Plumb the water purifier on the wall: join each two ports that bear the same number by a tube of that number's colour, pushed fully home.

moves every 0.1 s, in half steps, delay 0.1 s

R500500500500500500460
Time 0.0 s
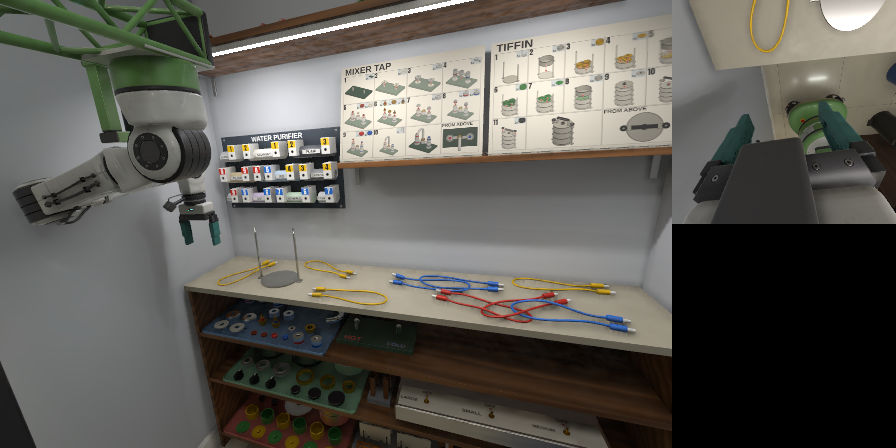C515 R386573485500600500596500473094e332522424

R503502494502498498460
R509508485507494495460
R520520479512490492500
R534530480516484489460
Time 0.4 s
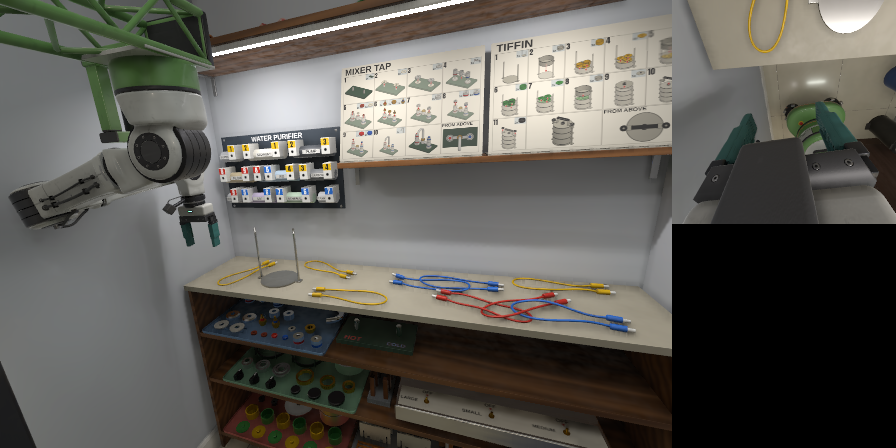C515 R388574483502600503597499476082e332523421

R552546481521474488460
R573562481525464486465
R588566488522458494500
R594556499511454506500
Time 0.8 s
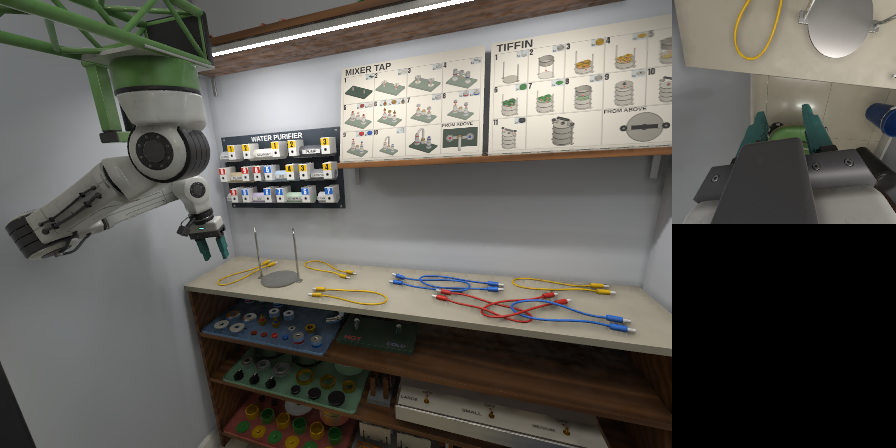C515 R403587480507597522600493500041e338542412

R597540506501458518500
R597522504495466526500
R582512499494478523500e587530634
R560510495495488513500e558502594
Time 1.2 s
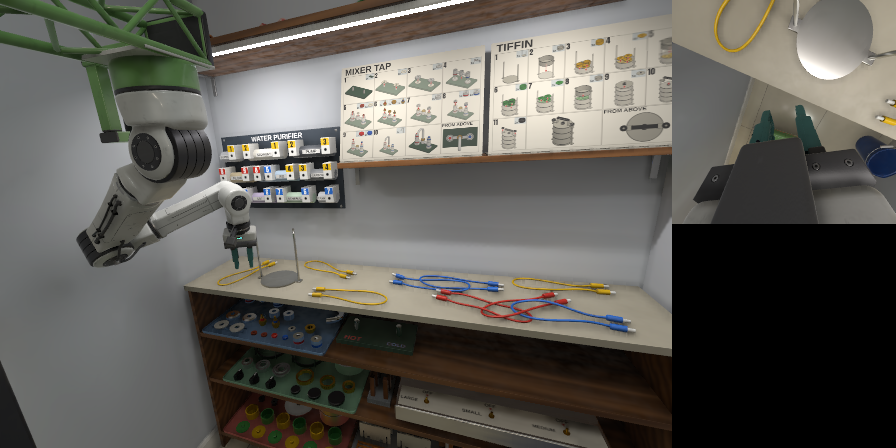C515 R421593481488597520597507523033e350552433

R533508496499496506500e527490552
hold
hold
hold
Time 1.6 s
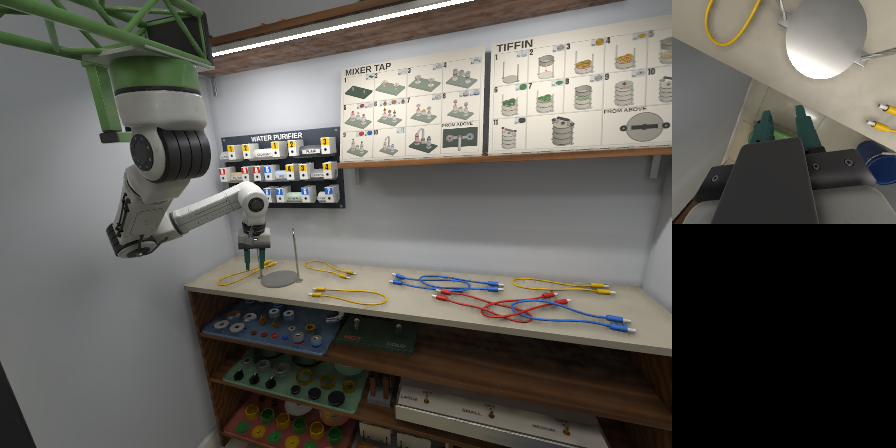C515 R427594480483597519596511526033e358552447

B499497499
B497488497
B494477495
B491467493
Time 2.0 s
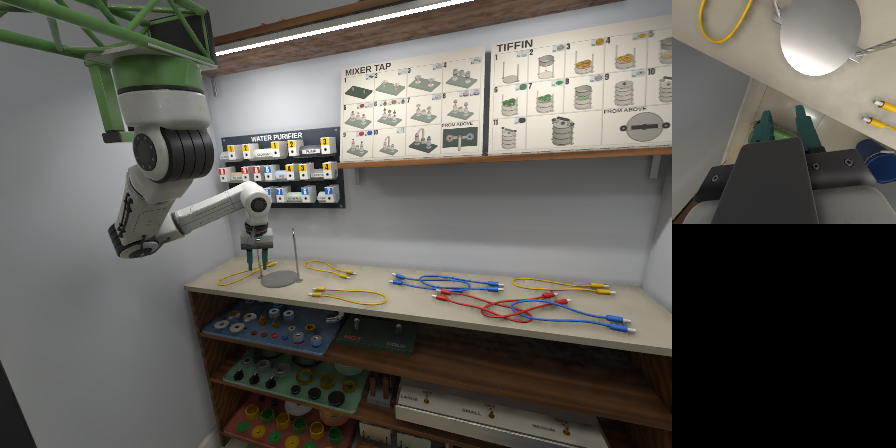C515 R433594477484597519596511525033e364552444

B489459490
B488454489
B487452489
B487452489
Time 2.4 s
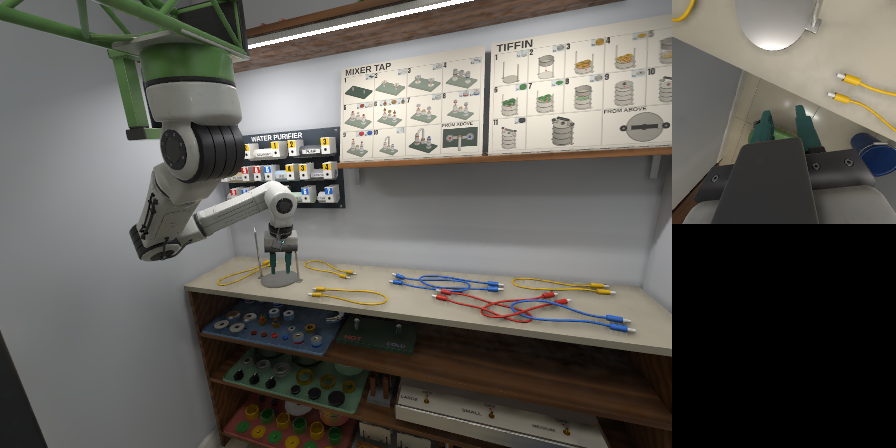C515 R453594467484597519597511523033e380552437

B488455489
B490461490
B492469492
B495479495
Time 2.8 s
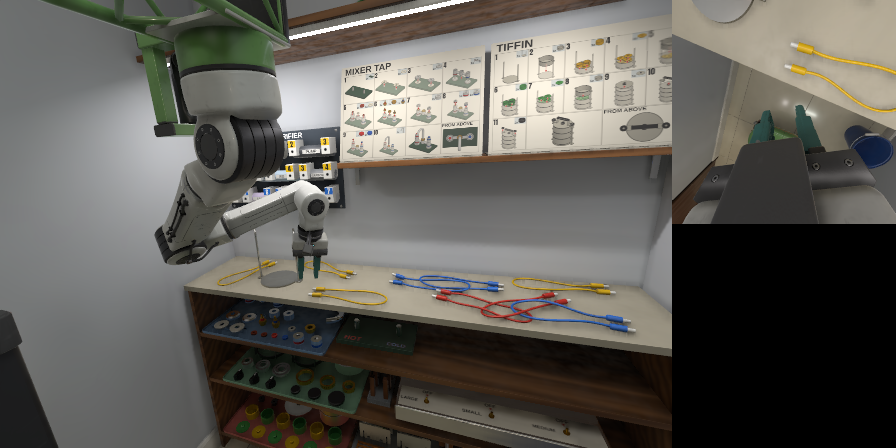C515 R476594454485597520597511519033e404552425

B498491498
hold
hold
hold
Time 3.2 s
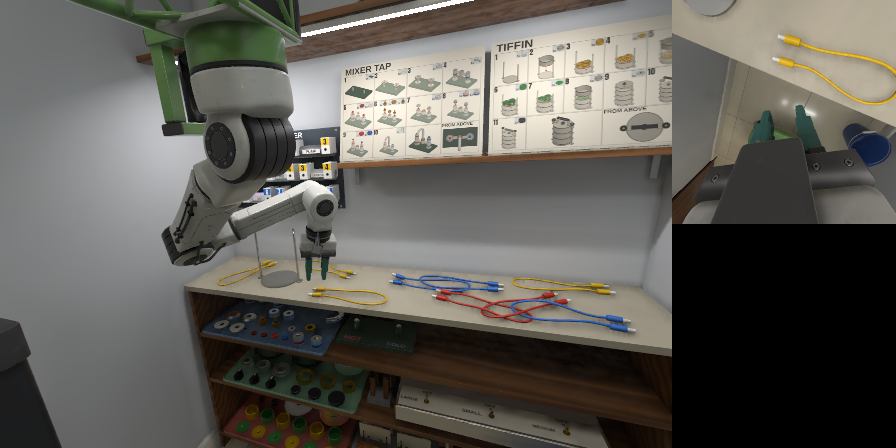C515 R478594453485597520598511519033e407552424

hold
hold
R521510516505494495500e506488520
R544522535510486488500e517478540
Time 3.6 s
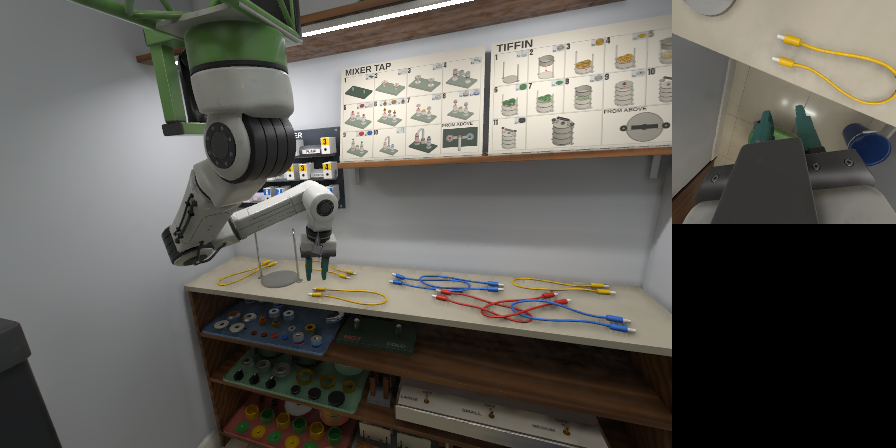C515 R480595454486597521597509521033e407551426

R566538547515478487500e540494544
R582546552517470487500e565528535
R592548550516464491500e588548529
R593544546515462495500e607548528
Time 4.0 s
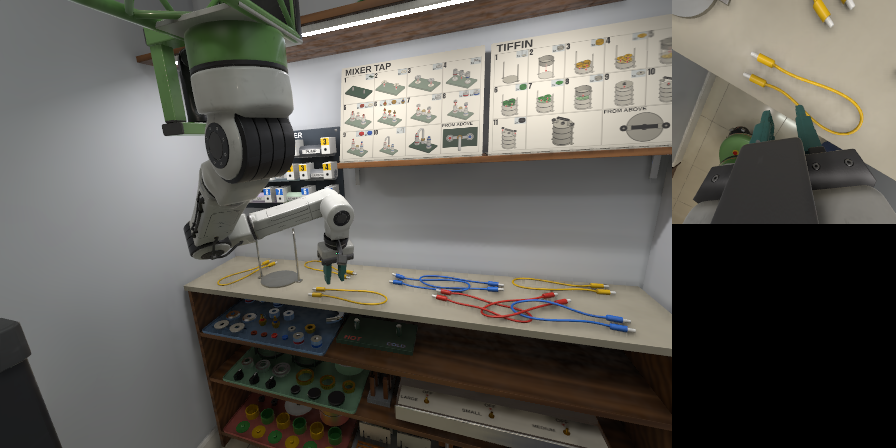C515 R493603464489595528593499538033e415552432

R596536542514460501500e622540533
R598526541513458507500e636528536
R599512535512456510500e646512538
R598500531512458512500e649492538
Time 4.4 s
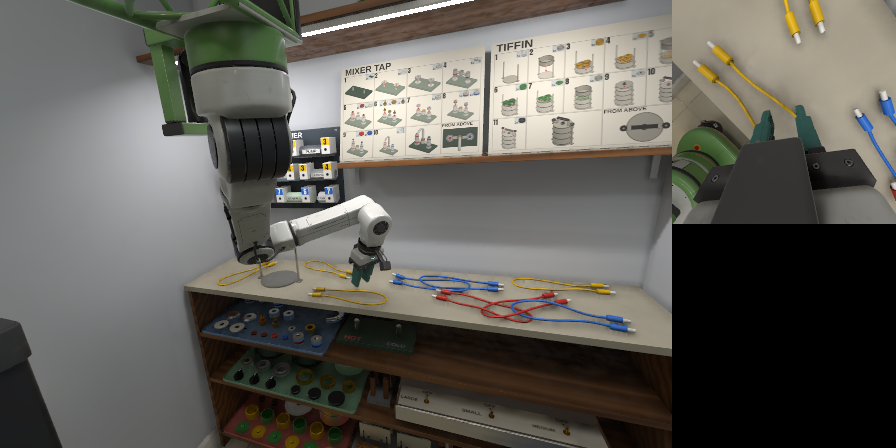C515 R516610474475591532575497566033e448561442

R600490529511460516500e652464545
R600480529511460518500e659438544
R595474524511464516500e653426533
R582476520510470514500e636432513
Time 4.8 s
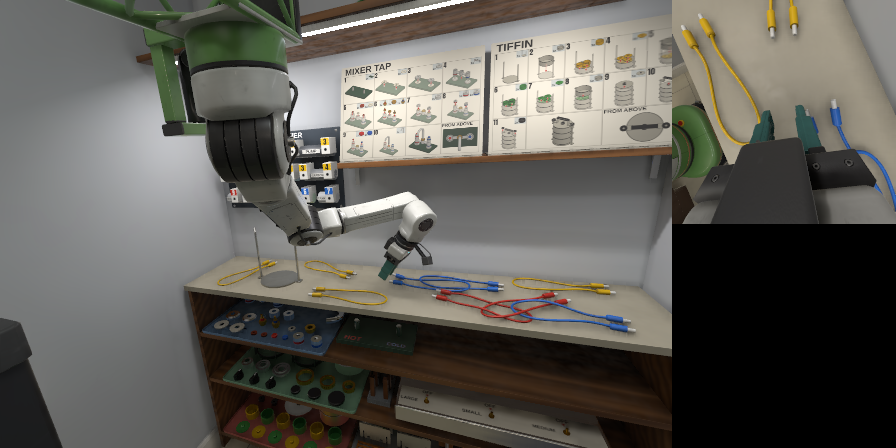C515 R534608480457585529555500583033e473554450

R556488515506480509500
R531502508503490507500
R509506504
R502504502500500500500
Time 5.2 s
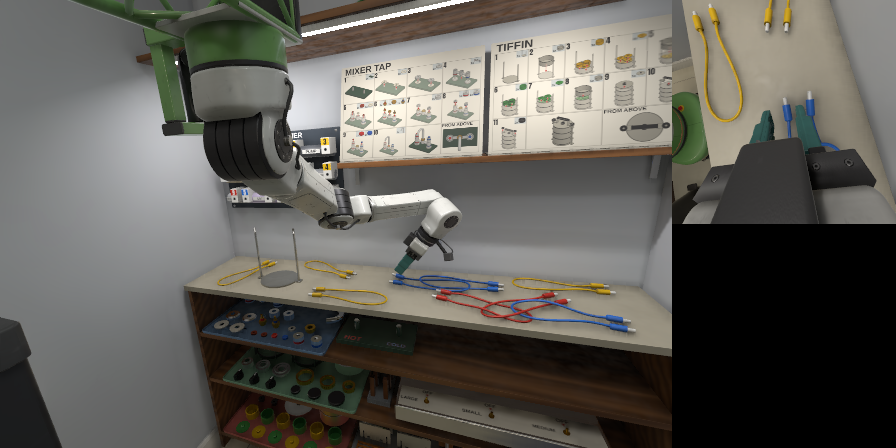C515 R545606482447581526544500590033e495544451

hold
hold
hold
hold
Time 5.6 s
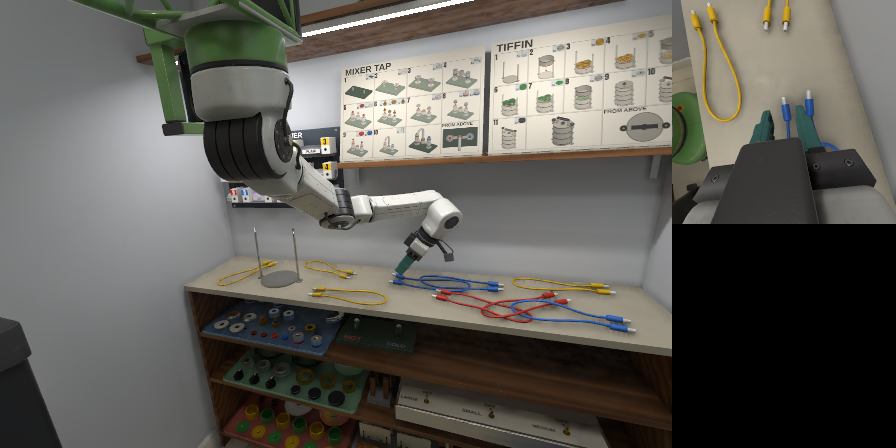C515 R545606483447581526544500590033e495544450

hold
R500516500
R498534500500498500500
R498542500
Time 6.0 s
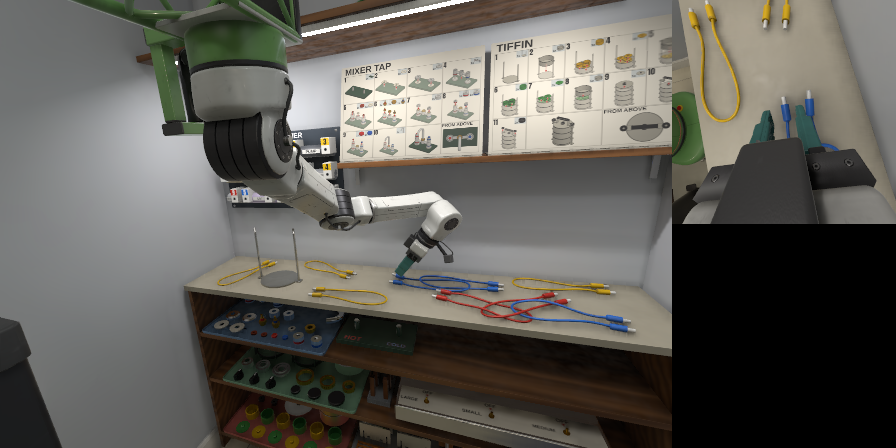C515 R545609483447581526544500590033e496544450

R498540502500498500500
R496534501
R496526501
hold
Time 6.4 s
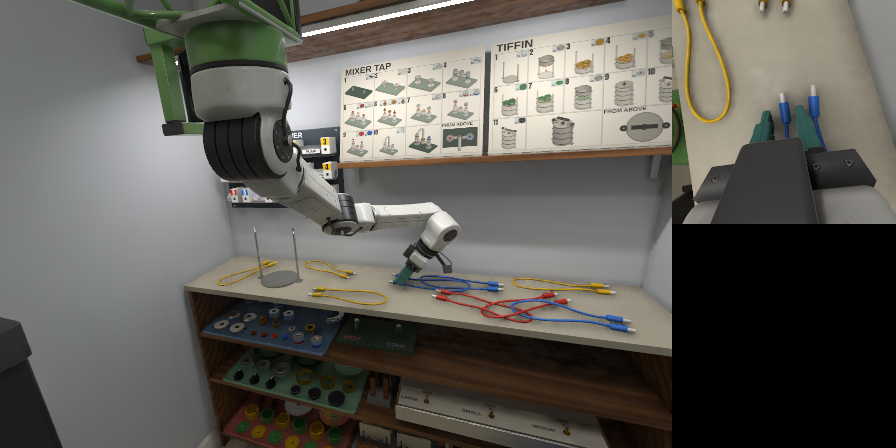C515 R544617483447581525543500590033e497548447

R500502500
hold
R500500500500500500467
hold
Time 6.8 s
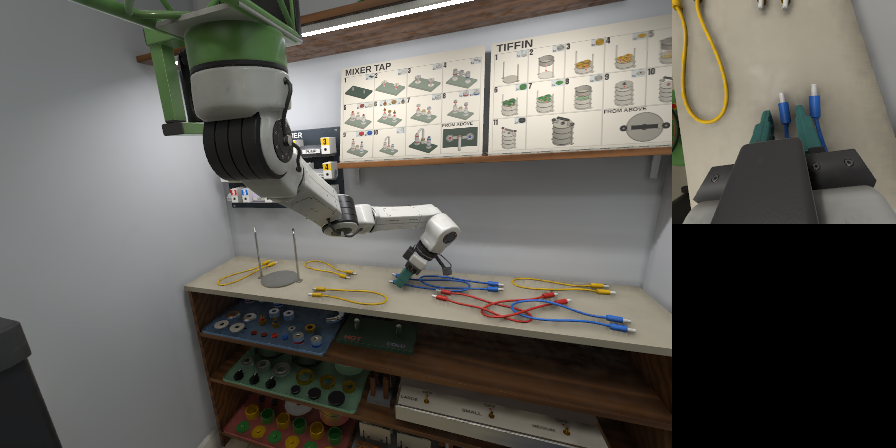C515 R544618483447581525543500590033e497548447

hold
hold
hold
hold
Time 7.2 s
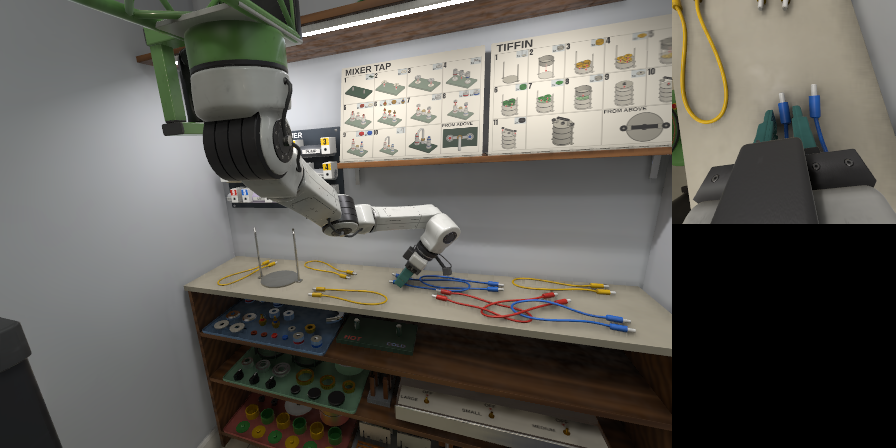C515 R544618483447581525543500590017e497548447

hold
hold
hold
hold
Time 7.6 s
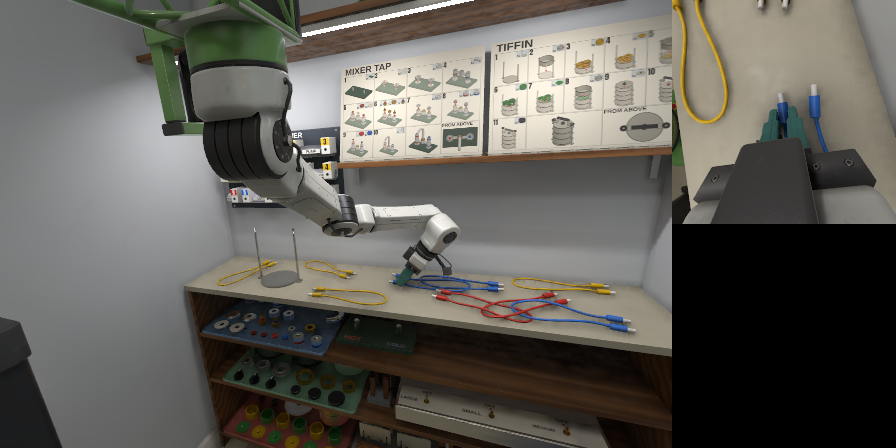C515 R544618483447581525543500590014e497548447

R523484486508506489500
R546466472518512479500e476504508
R563446457526518470500e474504509
R568430450528522469500e480498510
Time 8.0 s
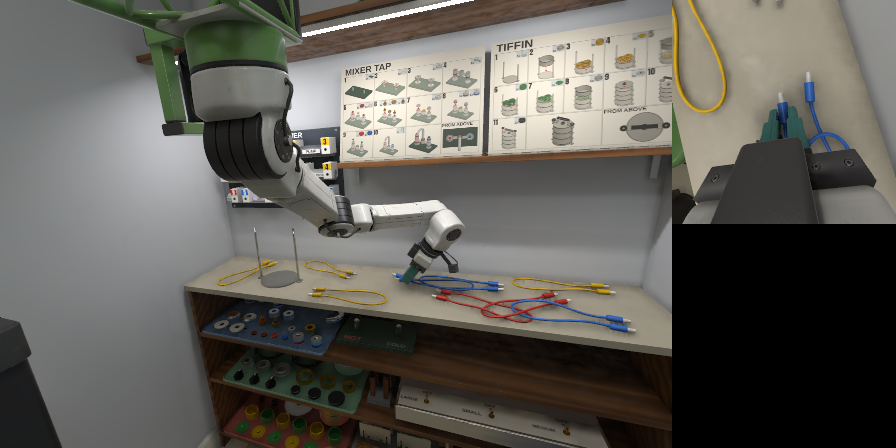C515 R552611478460583539549484586014e493549448

R560410452526520472500e487488514
R544394461521514477500e497474518
R528384473515508487500e505450527
R516380479511506494500e519406542
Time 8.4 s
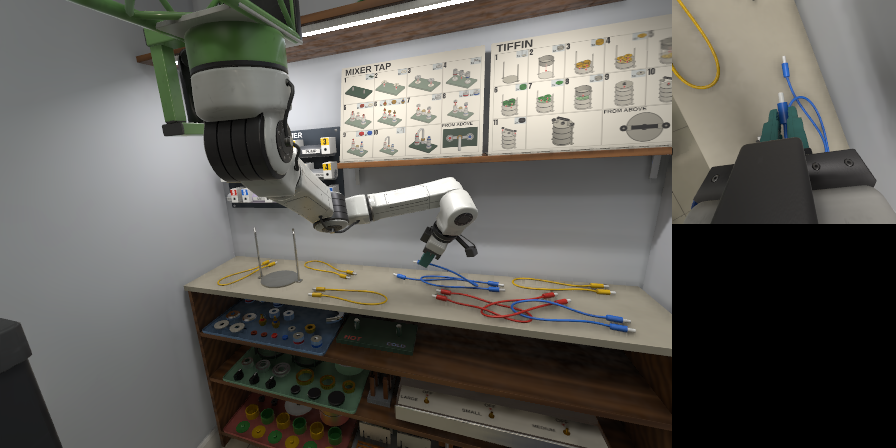C515 R562593470479581554554463576014e492546451

R511380484508504500500e528368548
R506378489e529352540
R502376490501498504500e525354527
R500376492499496508500e526356513
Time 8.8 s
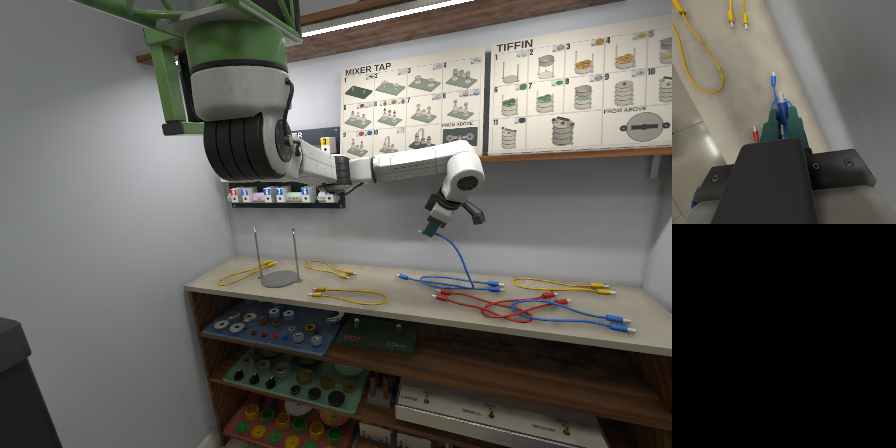C515 R564567467481578559555458572014e496522459

R499376494498496510500
R499376496496496509500e518368491
R499376496496496509500e516370483
R498376498496494509500e513376474
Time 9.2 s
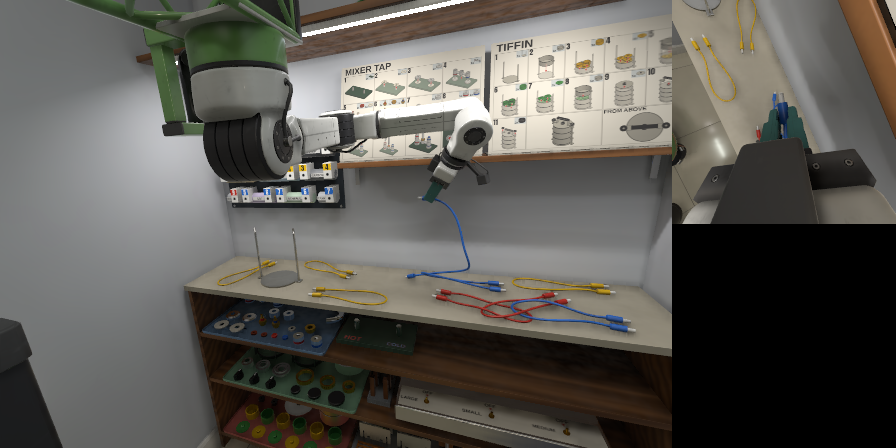C515 R563541466474577558556463574014e501493460

R498384498496496509500e506392471
R498394498497498507500e502408470
R498420500e498434477
R500448502e499456484
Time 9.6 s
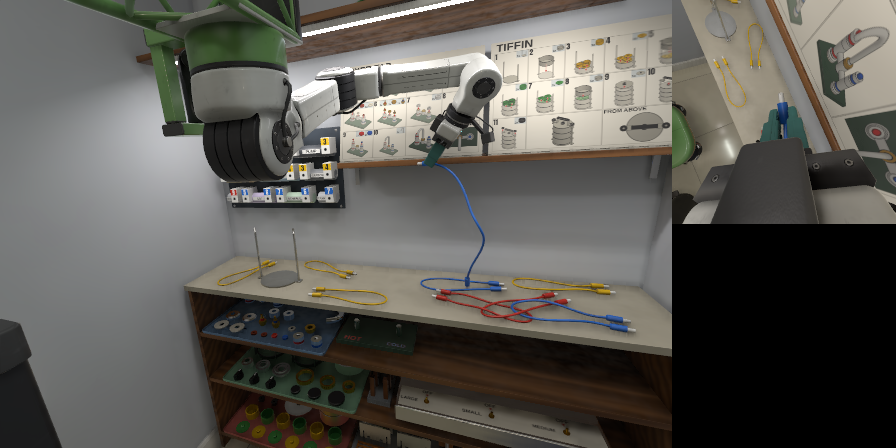C515 R563516465468577555556469577014e502466454

R500476500
R500492500
hold
hold
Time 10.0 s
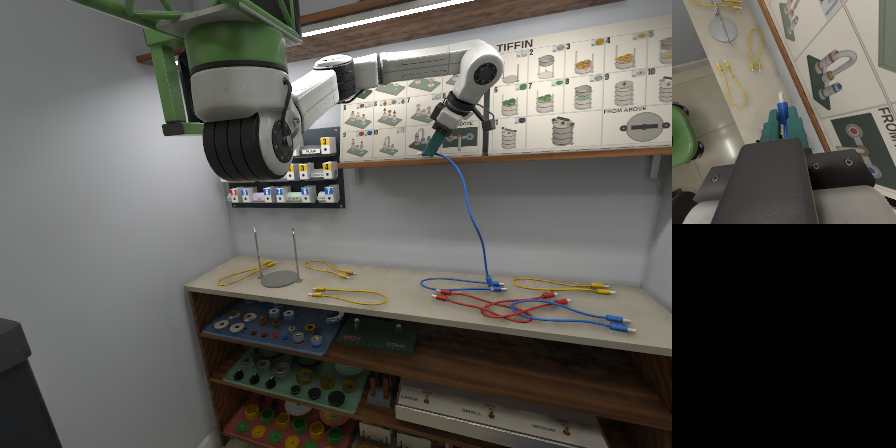C515 R563513466468577555556469577014e502464453

hold
hold
hold
hold
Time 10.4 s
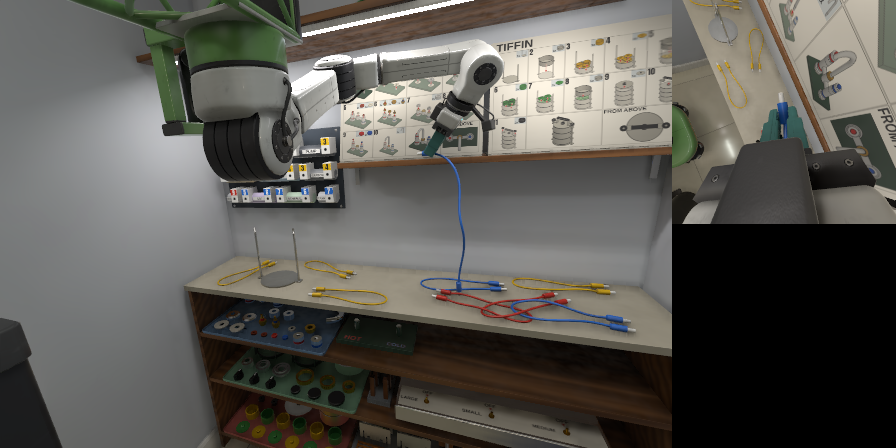C515 R563513466468577555556469577014e502464453

hold
hold
hold
hold
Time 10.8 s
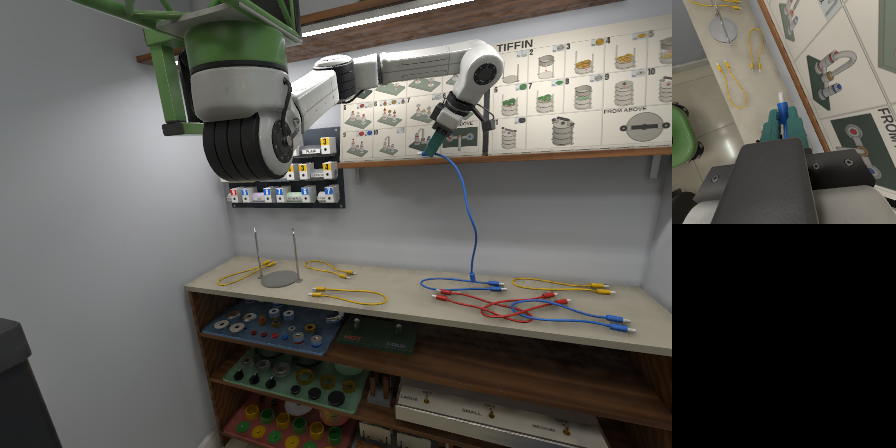C515 R563513466468577555556469577014e502464453

hold
hold
hold
hold
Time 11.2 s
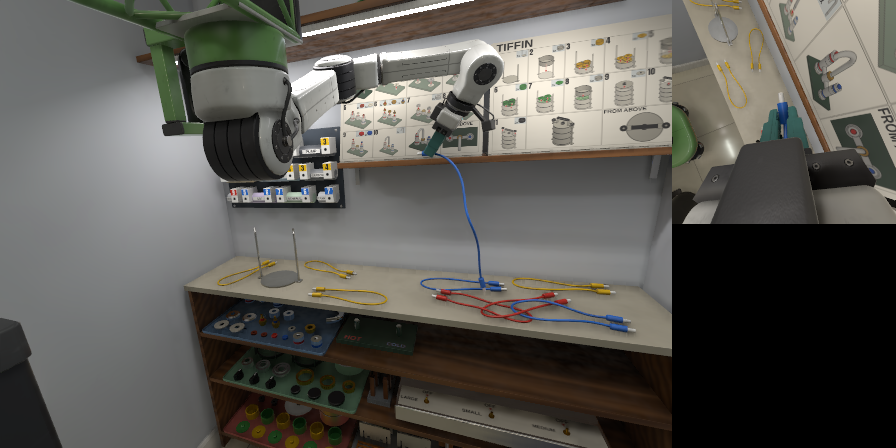C515 R563513466468577555556469577014e502464453

hold
hold
hold
hold
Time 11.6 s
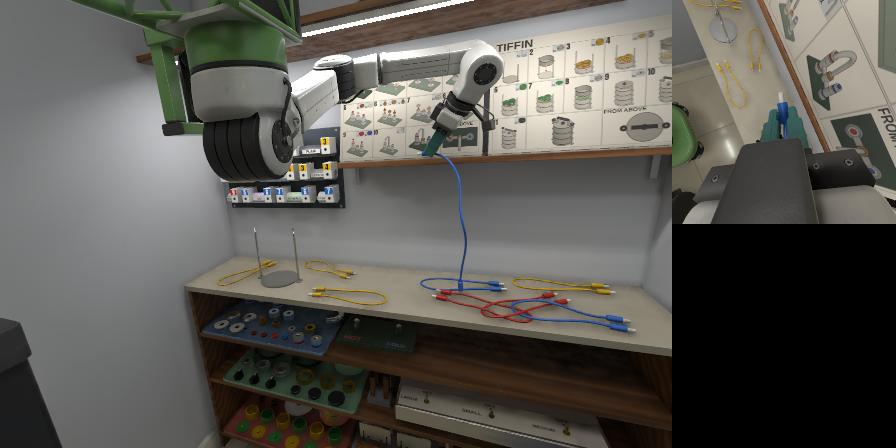C515 R563513466468577555556469577014e502464453

hold
hold
hold
hold
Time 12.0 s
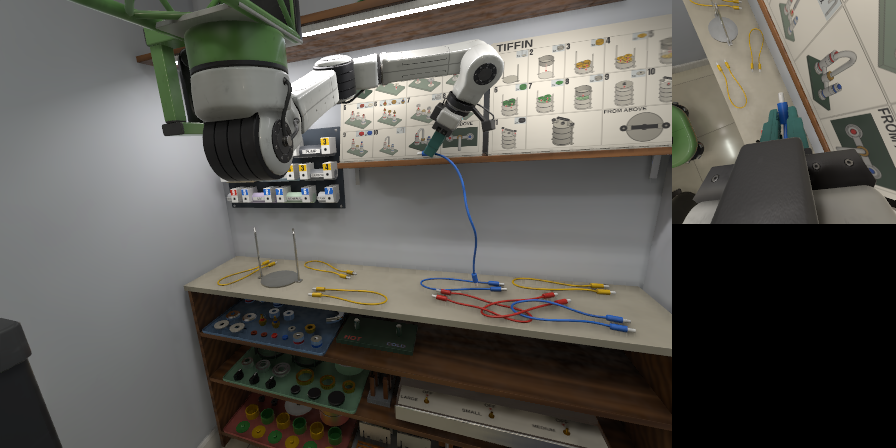C515 R563513466468577555556469577014e502464453

hold
hold
hold
hold
